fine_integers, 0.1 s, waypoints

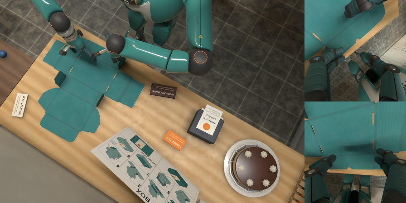R 448 -50 70, 3 17 -98, 2 -99 -17, 96, tips 0 -56 145, 12 58 147, -12 57 147. L 365 48 101, -14 -39 -91, -50 -77 40, 50, tips 0 33 146, 12 -34 146, -12 -33 147. Base. Camera 636 466 1105, -17 -13 -98, -57 82 -1
44758,-5012,6976,-29698,-285,-435,9644,0,-5599,14517,1151,5839,14652,-1152,5671,14658,36497,4836,10096,26144,-7471,-452,4956,0,3348,14560,1152,-3365,14625,-1152,-3270,14704,0,0,0

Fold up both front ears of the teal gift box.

43745,-6492,6788,-29120,-257,-318,8931,0,-5462,14484,1151,5339,14652,-1151,5171,14658,36225,4362,9679,25862,-9690,-629,5031,0,3377,14564,1152,-3329,14620,-1151,-3387,14693,36,-19,0
